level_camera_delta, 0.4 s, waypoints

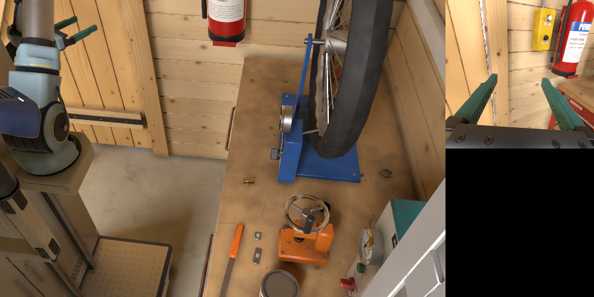R -469 645 1144, 53 7 84, 84 5 -53, 80. Camera 1715, 0 74 67, 100 1 0

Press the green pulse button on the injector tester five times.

R508500498498502500484
